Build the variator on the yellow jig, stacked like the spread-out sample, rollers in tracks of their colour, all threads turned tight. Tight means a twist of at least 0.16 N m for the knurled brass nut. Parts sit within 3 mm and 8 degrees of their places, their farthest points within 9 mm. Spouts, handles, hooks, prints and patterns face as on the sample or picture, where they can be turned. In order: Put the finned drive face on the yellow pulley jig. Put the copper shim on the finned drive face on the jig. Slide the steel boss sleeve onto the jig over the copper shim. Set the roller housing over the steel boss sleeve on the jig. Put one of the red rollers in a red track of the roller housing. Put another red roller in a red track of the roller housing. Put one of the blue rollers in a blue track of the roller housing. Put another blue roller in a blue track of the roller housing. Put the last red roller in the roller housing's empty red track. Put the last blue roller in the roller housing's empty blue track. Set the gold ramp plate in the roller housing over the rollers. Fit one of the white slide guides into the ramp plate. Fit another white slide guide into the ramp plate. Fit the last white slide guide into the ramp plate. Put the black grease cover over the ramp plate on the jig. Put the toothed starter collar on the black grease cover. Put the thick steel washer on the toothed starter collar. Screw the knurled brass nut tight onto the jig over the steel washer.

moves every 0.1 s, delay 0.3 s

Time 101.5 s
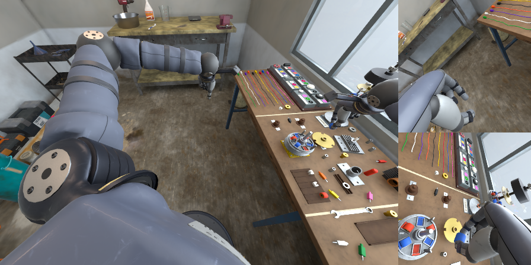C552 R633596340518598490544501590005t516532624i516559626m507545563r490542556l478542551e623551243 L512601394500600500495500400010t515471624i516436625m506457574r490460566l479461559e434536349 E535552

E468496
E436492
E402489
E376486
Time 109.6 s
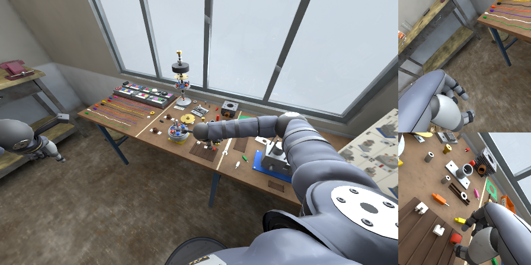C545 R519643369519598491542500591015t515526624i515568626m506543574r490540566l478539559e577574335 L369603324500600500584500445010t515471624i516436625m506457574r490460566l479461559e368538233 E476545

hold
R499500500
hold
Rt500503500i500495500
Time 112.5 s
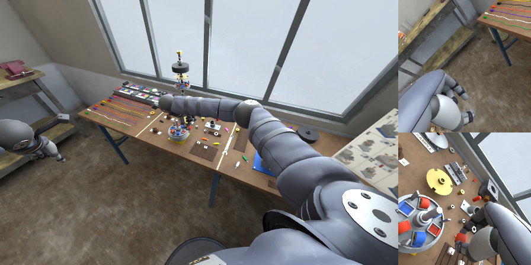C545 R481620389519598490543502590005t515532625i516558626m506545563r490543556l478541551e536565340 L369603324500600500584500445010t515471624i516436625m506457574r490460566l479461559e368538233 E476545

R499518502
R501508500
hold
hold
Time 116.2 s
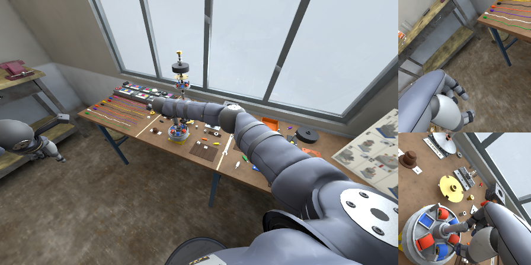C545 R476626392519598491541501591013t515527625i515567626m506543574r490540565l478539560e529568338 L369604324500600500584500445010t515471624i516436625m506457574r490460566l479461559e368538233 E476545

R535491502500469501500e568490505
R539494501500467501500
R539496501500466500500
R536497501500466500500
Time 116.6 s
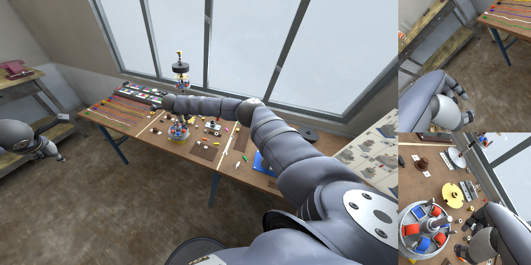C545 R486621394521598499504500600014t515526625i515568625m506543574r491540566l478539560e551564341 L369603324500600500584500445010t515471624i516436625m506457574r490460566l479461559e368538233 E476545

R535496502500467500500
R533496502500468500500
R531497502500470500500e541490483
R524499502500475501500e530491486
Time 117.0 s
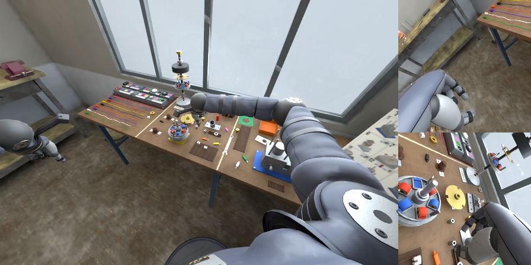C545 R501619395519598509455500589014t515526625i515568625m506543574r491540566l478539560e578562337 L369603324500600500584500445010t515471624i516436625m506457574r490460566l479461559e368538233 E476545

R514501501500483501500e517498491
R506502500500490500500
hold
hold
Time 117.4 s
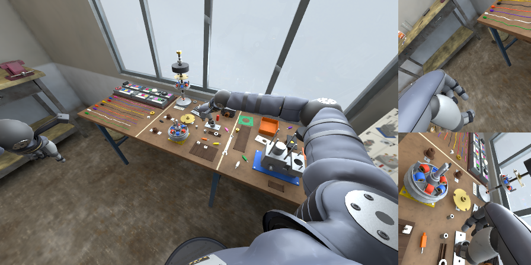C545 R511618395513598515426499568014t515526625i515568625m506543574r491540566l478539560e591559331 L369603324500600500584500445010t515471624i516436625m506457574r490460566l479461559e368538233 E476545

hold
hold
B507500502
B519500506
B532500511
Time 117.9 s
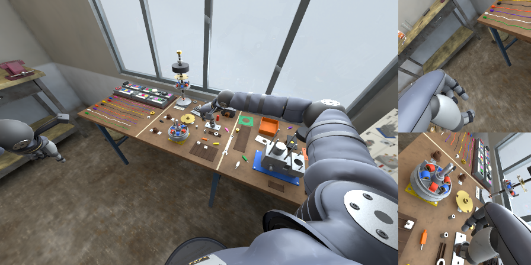C545 R512619395513598516424500565014t515526625i515568625m506543574r491540566l478539560e592559331 L369603324500600500584500445010t515471624i516436625m506457574r490460566l479461559e368538233 E476545

B543501515
B552501519
B559501520
B562501520
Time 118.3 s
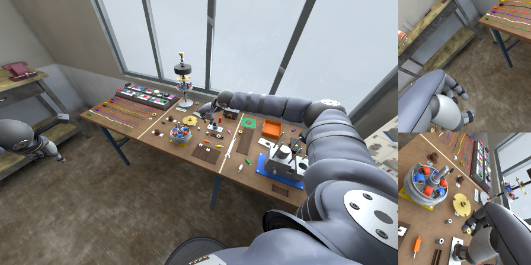C545 R512618396513598516424499565014t515526625i515568625m506543574r491540566l478539560e589559334 L368603324500600500584500445010t515471624i516436625m506457574r490460566l479461559e366538235 E476545

R499500501 L499500500 B563501521
B561501521
B555501519
R501499499 L501500499 B547501516
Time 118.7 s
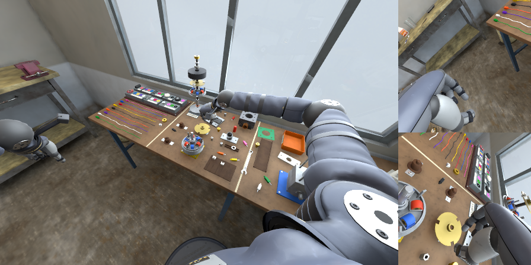C545 R512619395513598516424500565014t515526625i515568625m506543574r491540566l478539560e591559331 L369603324500600500584500445010t515471624i516436625m506457574r490460566l479461559e368538233 E476545

B536501512
B524500508
B511500502
B503500497
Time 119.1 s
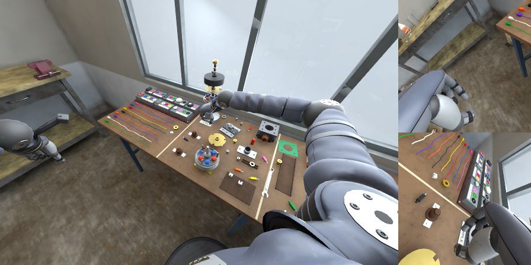C545 R512619395513598515424500565014t515526625i515568625m506543574r491540566l478539560e591559332 L369604324500600499584500445010t515471624i516436625m506457574r490460566l479461559e368538233 E476545

B499500490
B499500481
B500500472
R501501501 L501500502 B501500464
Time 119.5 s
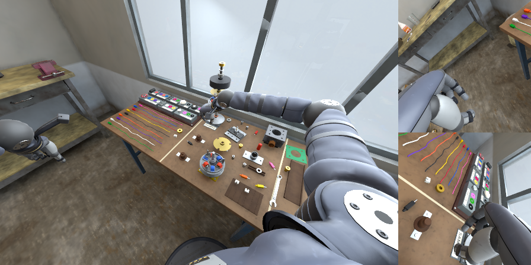C545 R512619395513598516424500565014t515526625i515568625m506543574r491540566l478539560e592559330 L369604324500600500584500445010t515471624i516436625m506457574r490460566l479461559e368538233 E476545

B500500456
R502500499 L501499501 B500500449
R502499499 B500500442
B500500437
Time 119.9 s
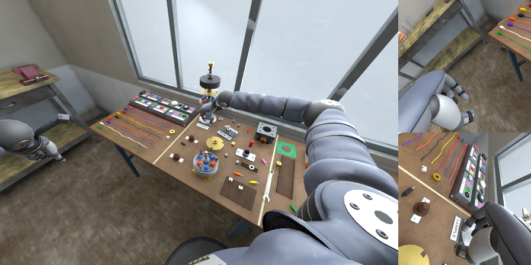C545 R512619395513598516424500565014t515526625i515568625m506543574r491540566l478539560e594559329 L369604324500600500584500445010t515471624i516436625m506457574r490460566l479461559e369538236 E476545

L501500501 B500500431
R501500500 B500500427
B500500423
B500500421
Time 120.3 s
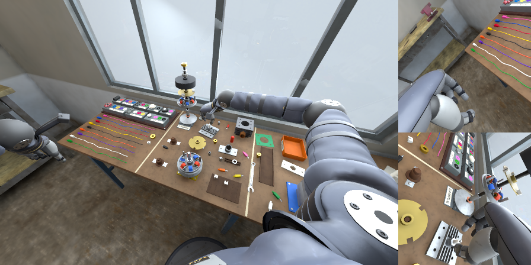C545 R512619396513598516424500565014t515526625i515568625m506543574r491540566l478539560e595559328 L369603324500600500584500445010t515471624i516436625m506457574r490460566l479461559e369538238 E476545

B500500418
L500500500 B500500417
B500500417
B500500418
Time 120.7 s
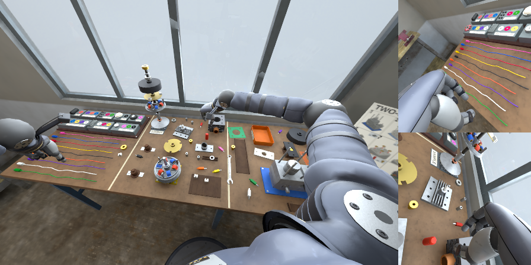C545 R513619396513598516424500565014t515526625i515568625m506543574r491540566l478539560e592559330 L369603324500600500584500445010t515471624i516436625m506457574r490460566l479461559e368538234 E476545

B500500419
B500500421
B500500425
B500500430
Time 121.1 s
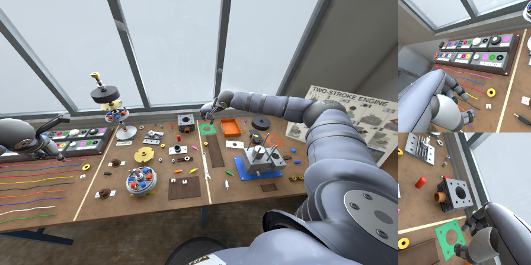C545 R513619395513598516424500565014t515526625i515568625m506543574r491540566l478539560e592559330 L369603324500600500584500445010t515471624i516436625m506457574r490460566l479461559e368538234 E476545

B500500435
L499500499 B500500441
B500500447
R499500500 B500500455
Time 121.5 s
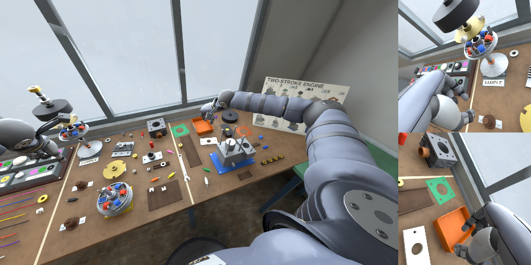C545 R513619395513598516424500565014t515526625i515568625m506543574r491540566l478539560e594559328 L369603324500600500584500445010t515471624i516436625m506457574r490460566l479461559e369538237 E476545

L499500499 B500500462
B500500470
R499499499 B500500478
L500500499 B500500487
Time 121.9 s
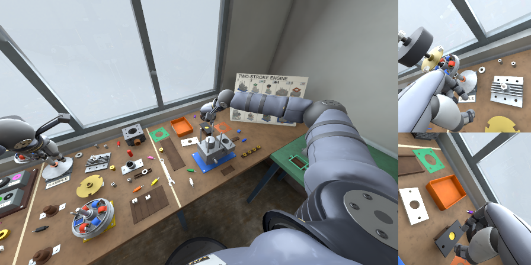C545 R512619396513598516424500565014t515526625i515568625m506543574r491540566l478539560e593559329 L369603324500600500584500445010t515471624i516436625m506457574r490460566l479461559e368538236 E476545

R498499500 L499500498
hold
hold
hold
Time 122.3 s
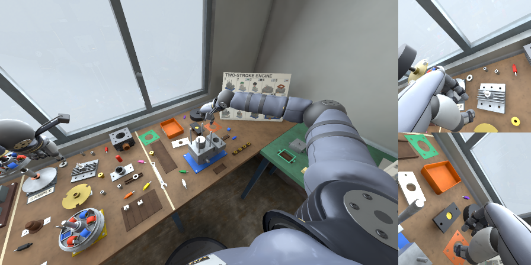C545 R512619395513598516424500565014t515526625i515568625m506543574r491540566l478539560e592559330 L369603324500600500584500445010t515471624i516436625m506457574r490460566l479461559e368538234 E476545

hold
R501500500
R505500502
R511501504
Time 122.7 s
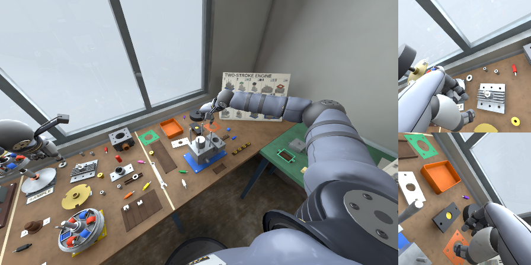C545 R512619396513598516424500565014t515526625i515568625m506543574r491540566l478539560e591559331 L369603324500600500584500445010t515471624i516436625m506457574r490460566l479461559e368538233 E476545

R522507508
R533514513
R542518516
R546519518
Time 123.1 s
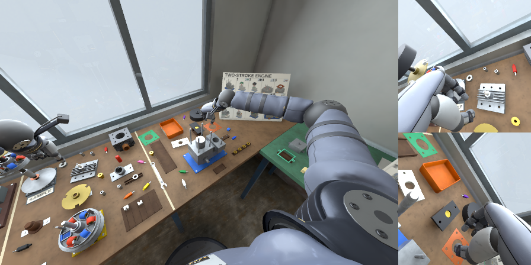C545 R515619397513598516424500565014t515526625i515568625m506543574r491540566l478539560e594560329 L369604324500600500584500445010t515471624i516436625m506457574r490460566l479461559e368538233 E476545

R547520518
R544521517
R536525514
R526528510e498507501
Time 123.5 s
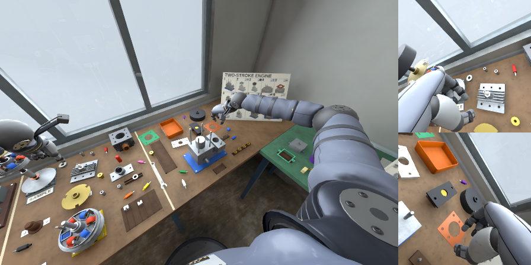C545 R533627404513598516424500565014t515526625i515568625m506543574r491540566l478539560e599562325 L369603324500600500584500445010t515471624i516436625m506457574r490460566l479461559e368538233 E476545

R513525505
R504517502
R500508500500500499500
hold
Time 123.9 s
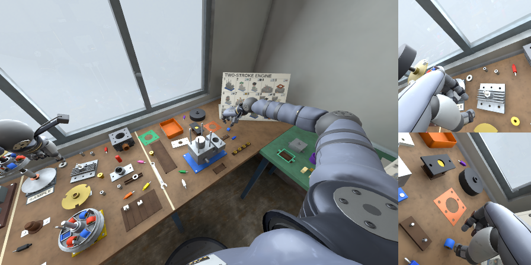C545 R547638409513598516424500565014t515526625i515568625m506543574r491540566l478539560e600565324 L369603324500600500584500445010t515471624i516436625m506457574r490460566l479461559e368538233 E476545

R499500499
hold
R500501500
R500505500
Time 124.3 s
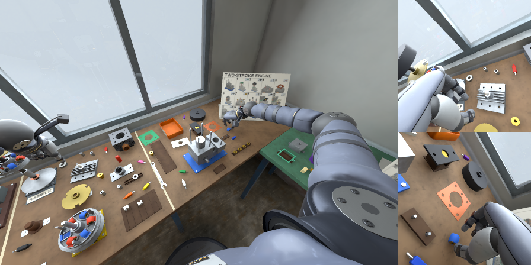C545 R548641410514598516424500565014t515526625i515568625m506543574r491540566l478539560e599566324 L369603324500600500584500445010t515471624i516436625m506457574r490460566l479461559e368538233 E476545

R500509499
R500511499
R500510500
R500506500
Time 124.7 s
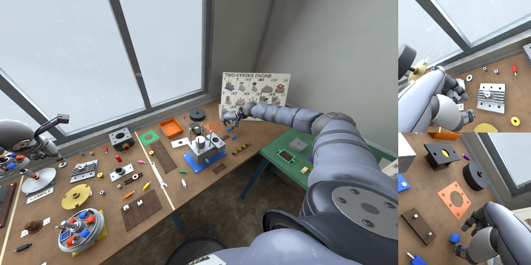C545 R547643410514598516424500565014t515526625i515568625m506543574r491540566l478539560e599567325 L369603324500600500584500445010t515471624i516436625m506457574r490460566l479461559e368538233 E476545

hold
hold
Rt500505500i500496500
Rt500506500
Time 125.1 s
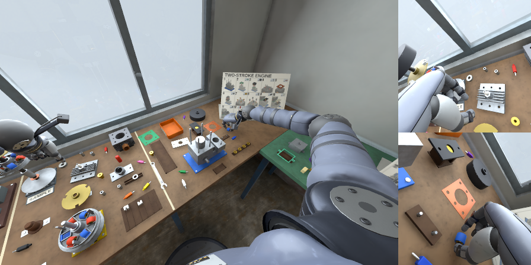C545 R548646409514598516424500565014t515526625i515568625m506543574r491540566l478539560e598568325 L369603324500600500584500445010t515471624i516436625m506457574r490460566l479461559e368538233 E476545

Rt500506500i500495500
Rt500506500i500495500
Rt500505500i500495500
Rt500502499i500498499
Rt501507497i501493497m500500499r500500499l501500499
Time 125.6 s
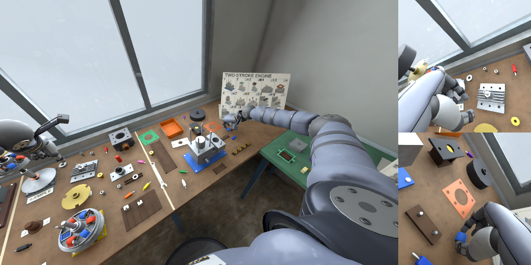C545 R548646409514598516424500565006t515532625i515563626m506543574r491540566l478539560e598568325 L369603324500600500584500445010t515471624i516436625m506457574r490460566l479461559e368538233 E476545

Rt501512496i502489496m500500497r500500497l501500497
R500499500t501513495i502488496
R499493500500499501500t501513496m500500497r500500497l501500497
R498486499500496501500m500500497r500500497l501500497
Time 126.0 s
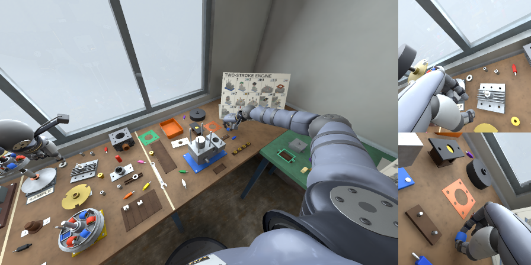C545 R548646409514598516424500565004t515534624i515561625m506543574r491540566l479539559e598568325 L369603324500600500584500445010t515471624i516436625m506457574r490460566l479461559e368538233 E476545

R489480495500489500500m500500497
R477476490500481500500m500500497r499500497l500500498
R464477484500476500500
R456481480500475500500m500500497r500501497l500500498
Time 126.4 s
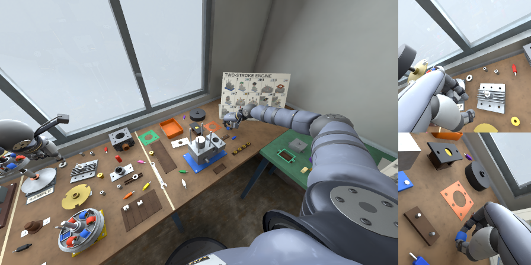C545 R547642409512598516421500561003t515534624i516561625m507544569r491540561l480539555e599567324 L369603324500600500584500445010t515471624i516436625m506457574r490460566l479461559e368538233 E476545

R452483477500474500500e489497508
R452483476500474500500m500500497r500501498l500501498
R453483475500473500500
R454484474499473500500
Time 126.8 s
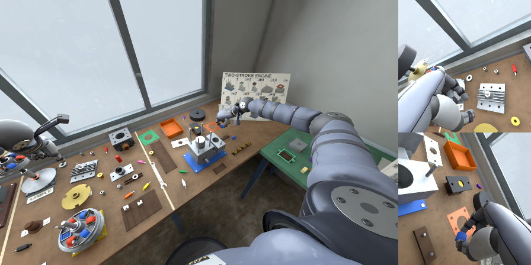C545 R530633402506598520405500531003t515535624i516561625m507544566r490540558l479539553e596566327 L369603324500600500584500445010t515471624i516436625m506457574r490460566l479461559e368538233 E476545

R455483473499473500500m500501499r499501499l500501499
R455483472500474500500e476498513
R456484471500474500500e474496513
R456484470500474500500t502512496r500502499l500501500e471497513
